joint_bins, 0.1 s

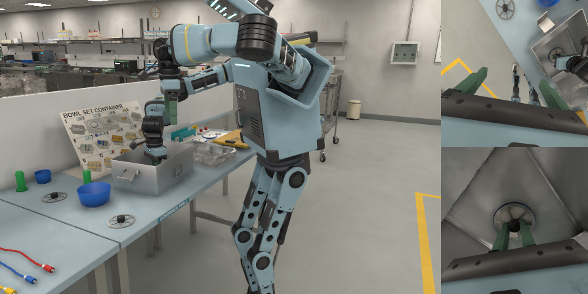R joints 84 9 -102 73 79 -72 46, 469 -17 23, 0 0 -100, 38 -93 0, 23. L joints 127 44 -111 107 108 -83 58, 433 218 304, 0 0 -100, 0 -100 0, 110. Torso joints 507. Base. Camera 577 1258 510, -28 -92 -28, -96 29 1

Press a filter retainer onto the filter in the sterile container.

128 128 128 128 128 128 128 0 128 128 128 128 128 128 128 255 128 128 128 128
